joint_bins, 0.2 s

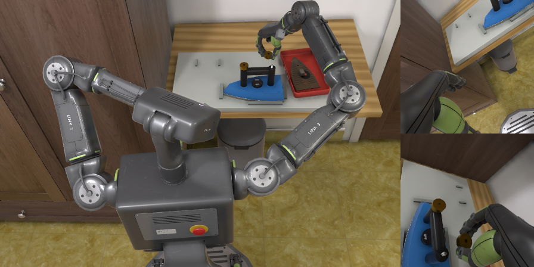R joints 119 56 -97 74 119 -78 -28, 535 -316 169, 1 0 -100, 67 74 1, 19, tips 16 28 124, 24 61 125, 8 63 126, -10 42 56, -22 41 51. L joints 131 13 -77 130 108 -95 119, 230 -7 132, -12 0 -99, -99 0 12, 96, tips 15 12 123, 21 -106 124, 4 -106 125, -13 -107 122, -28 -104 102. Torso joints 248. Base. Camera -554 -100 1074, 64 3 -77, -4 -100 -7

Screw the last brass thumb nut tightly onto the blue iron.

137 135 129 132 136 114 117 12 128 128 128 128 128 128 128 128 128 128 128 128 128 128 128 128 128 128 128 128 128 128 255 128 128 128 128 128 128 128 128 128 128 128 128 128 128 128 128 128 128 128
